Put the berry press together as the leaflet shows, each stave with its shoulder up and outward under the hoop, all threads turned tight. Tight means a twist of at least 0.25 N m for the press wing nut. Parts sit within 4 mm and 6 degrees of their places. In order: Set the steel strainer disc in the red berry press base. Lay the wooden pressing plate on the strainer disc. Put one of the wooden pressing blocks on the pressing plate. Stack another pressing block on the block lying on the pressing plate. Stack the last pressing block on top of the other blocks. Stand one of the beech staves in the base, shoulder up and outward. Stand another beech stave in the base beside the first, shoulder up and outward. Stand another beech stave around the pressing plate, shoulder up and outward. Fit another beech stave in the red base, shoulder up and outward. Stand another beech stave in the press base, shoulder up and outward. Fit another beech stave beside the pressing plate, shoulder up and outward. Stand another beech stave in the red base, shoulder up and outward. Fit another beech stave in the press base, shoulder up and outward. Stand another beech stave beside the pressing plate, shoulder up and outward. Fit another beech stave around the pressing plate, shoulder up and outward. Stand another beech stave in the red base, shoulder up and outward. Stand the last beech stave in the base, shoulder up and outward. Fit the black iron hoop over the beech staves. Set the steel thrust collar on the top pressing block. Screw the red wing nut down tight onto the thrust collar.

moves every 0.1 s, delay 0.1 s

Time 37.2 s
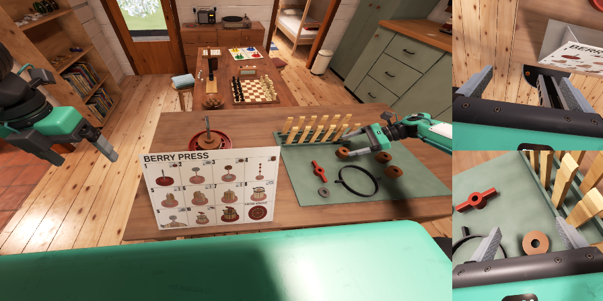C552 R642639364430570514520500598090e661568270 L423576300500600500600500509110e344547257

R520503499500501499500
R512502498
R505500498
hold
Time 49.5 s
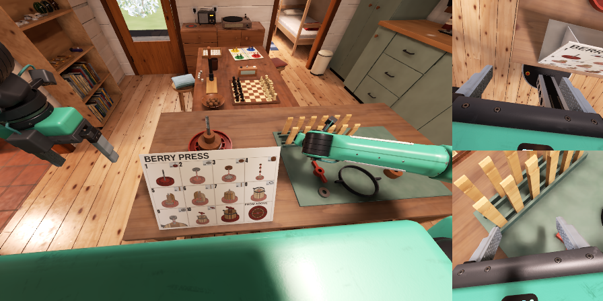C552 R593630358540570559583500444090e654573286 L423577300500600500600500509110e345547257

R546504491499534500500
R546504491499534499500
R546504491499534499500
R545504491500534500500
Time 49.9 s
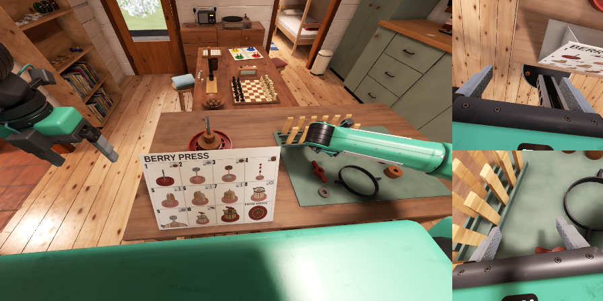C552 R613632355563570533546500411090e654573286 L423577300500600500600500509110e345547257

R546504490500534500500
R546503490500534500500e500499500
R545503490500534500500e500498501
R545503491500533500500
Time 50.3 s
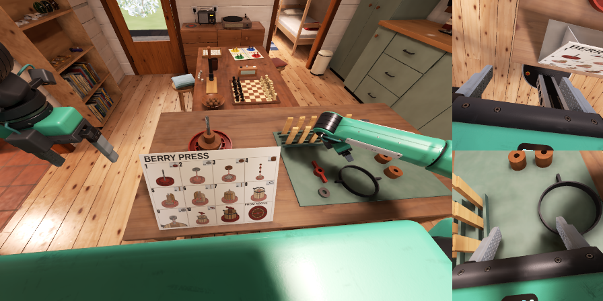C552 R635635352571570494491500400090e654573285 L423577300500600500600500509110e345547257

R545504490500533500500
R545504490500533500500
R545504489500533500500
R547504489500533499500
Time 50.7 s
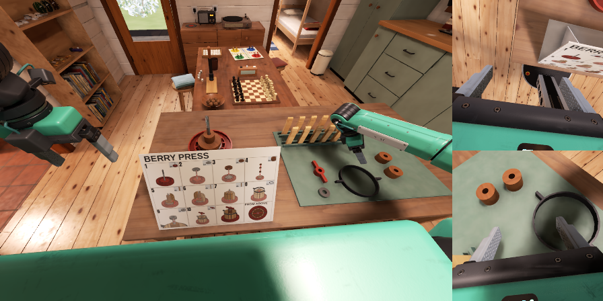C552 R654636348559570460445499416090e654574285 L423576300500600500600500509110e345547257

R548504489501530499500
R549505488501525500500
R545505488501518500500
R539504489500511500500
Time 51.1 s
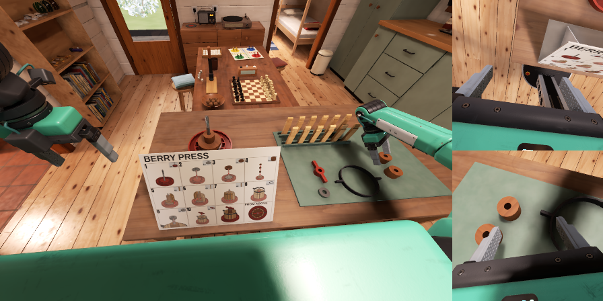C552 R675639344538570440416499446090e653576286 L423576300500600500600500509110e344547257

R530503491500506499500
R521502493
R512500495
R505499497
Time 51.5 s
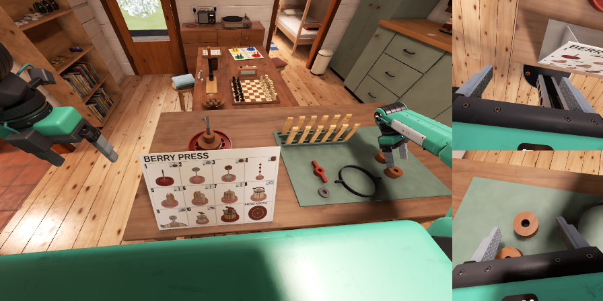C552 R686641341533570437411500454090e653576286 L423576300500600500600500509110e344547257

hold
hold
hold
hold
hold
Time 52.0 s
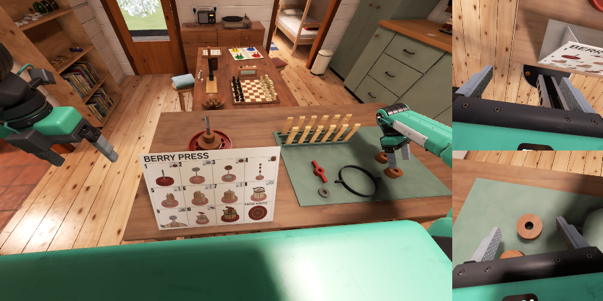C552 R687641341534570437412500453090e653576286 L423576300500600500600500509110e344547257

R498498499
hold
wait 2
R501505496501500500484
R503512494501501501477
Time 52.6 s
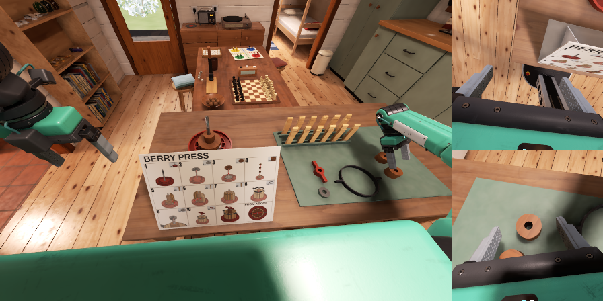C552 R687641341534570437412500453090e653576286 L423576300500600500600500509110e344547257

R504517491
R504519491
R503517492
R502513494
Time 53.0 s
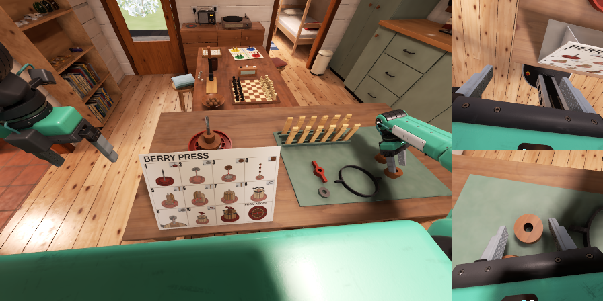C552 R689649337532571437411499454067e653579285 L423576300500600500600500509110e344547257

R501507495
R501503497
R500501498
hold
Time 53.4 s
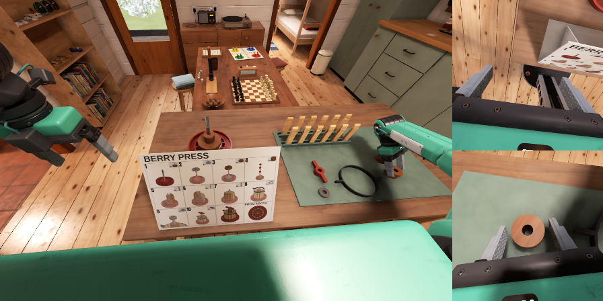C552 R690652336532571437411499454067e653579285 L423576300500600500600500509110e344547257

hold
R500498499500500499460
R500498499500500499460
R499498500500500500460
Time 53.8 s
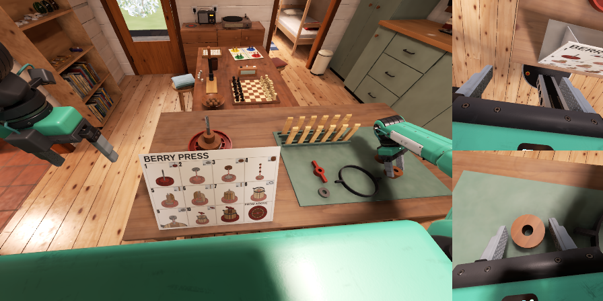C552 R690652336533570437411500454052e653580285 L423576300500600500600500509110e344547257

R499499500501500500490
R499499499501500500490
R499499498500499500490
hold
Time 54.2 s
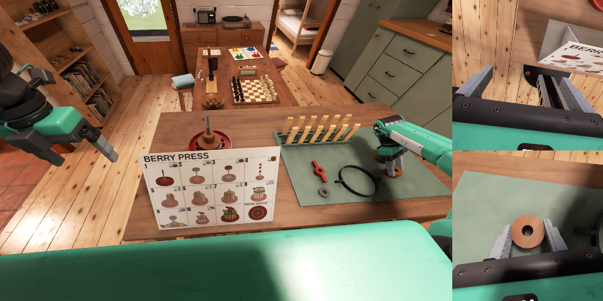C552 R690652336533571438411500454051e653579284 L423576300500600500600500509110e344547257

R500499499500500500500
hold
hold
hold
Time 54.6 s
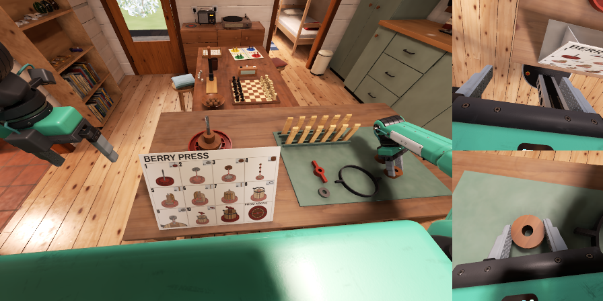C552 R690652336533571437412500453051e653579284 L423576300500600500600500509110e344547257

R493492500
R484485501500499500500
R472481506500495500500
R461480510500490500500e503489497
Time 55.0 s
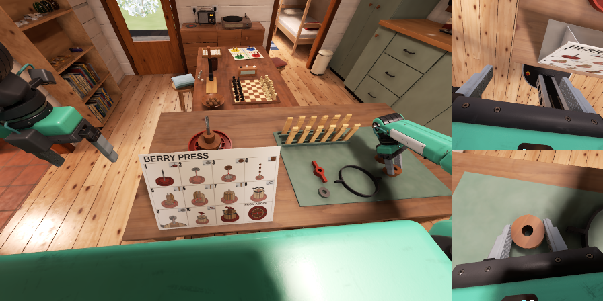C552 R685649336534571438412500452051e654578283 L423576300500600500600500509110e344547257

R452479514500481500500
R450479516499474500500
R452482516499470500500
R456484515500468500500
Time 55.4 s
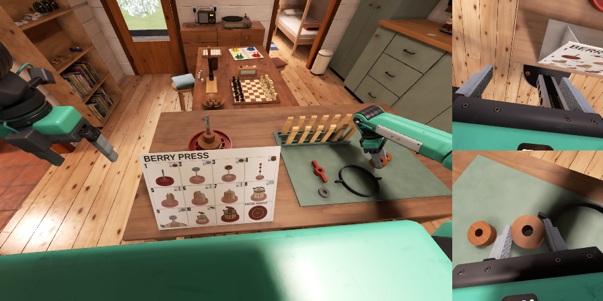C552 R664639344554571454435500424051e656573281 L423576300500600500600500509110e345547257

R458485513500468500500
R458485513499468501500
R458486513499467500500
R458486513500467500500
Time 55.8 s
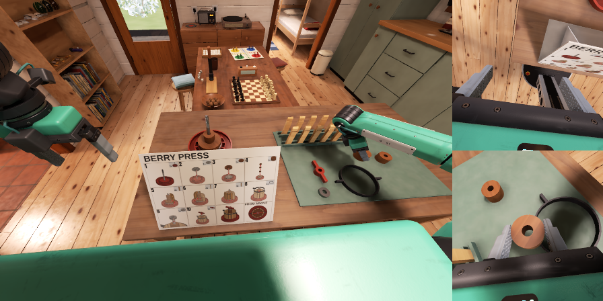C552 R646633350569571484478499402051e656572281 L423576300500600500600500509110e345547257

R458486512500468500500
R459486511500468500500
R458487511500468500500
R458487510500467500500e500493501
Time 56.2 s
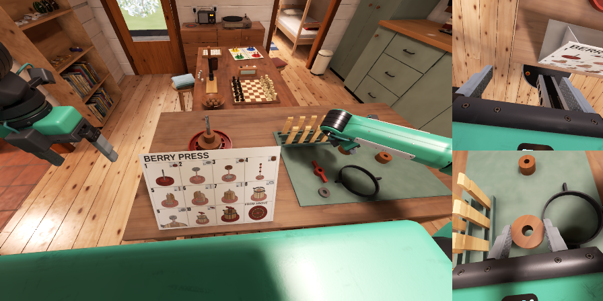C552 R628628354569571518526499403051e657571281 L423576300500600500600500509110e345547257

R457487510500467500500e501492500
R458486509500467500500e501495498
R457487508499468501500
R457487508500468501500
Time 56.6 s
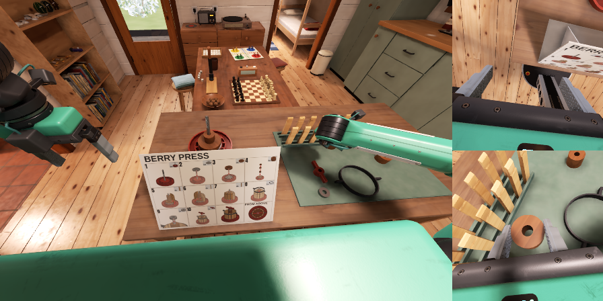C552 R609623358552571547568499426051e657569280 L423577300500600500600500509110e345547257

R457486508500467500500
R457487506500467500500
R457487506500467500500
R457487505500467501500
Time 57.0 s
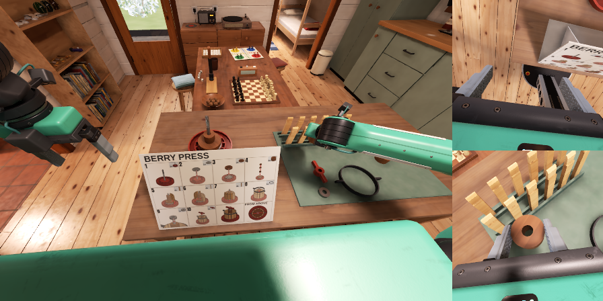C552 R591617361525571566594499466051e658568278 L423576300500600500600500509110e345547257

R456487505500467501500
R456487504500467501500
R456487503500467500500e499494503
R456488502499467500500e499492506
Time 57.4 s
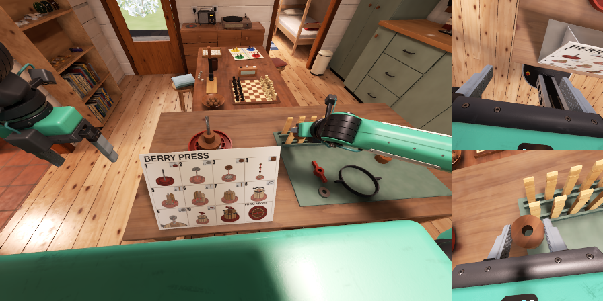C552 R575613363495571570600499508051e658567278 L423577300500600500600500509110e345547257

R455488502499467501500
R455488502499467501500
R456487502500467501500
R456487501500467501500
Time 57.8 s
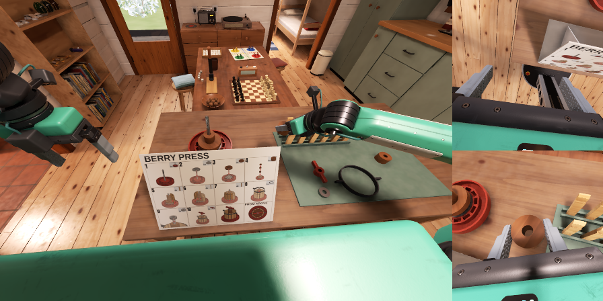C552 R553608363460571557581499558051e656565284 L423577300500600500600500509110e345547257

R456487500499467501500
R455488500499467500500
R455488500500467500500e479497536
R455487499500467501500
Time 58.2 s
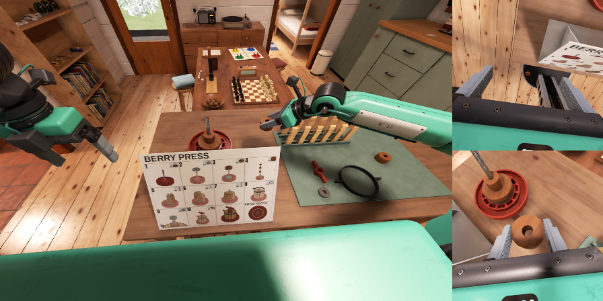C552 R537603363440572535550500586051e651564293 L423577300500600500600500509110e345547257

R453487499500467501500
R451487499500468500500
R451487499500473500500
R453487500500479501500
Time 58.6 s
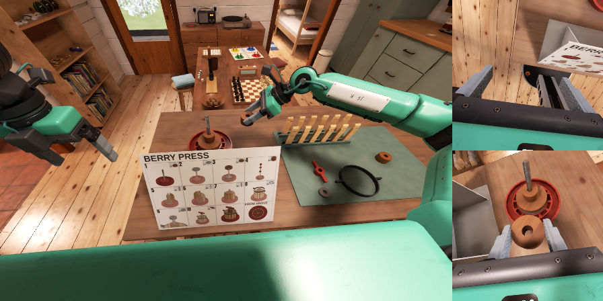C552 R515597363430572501502500600051e633565314 L423576300500600500600500509110e345547257

R459489501500486501500
R467492503500492500500
R476494503501496500500
R483495503
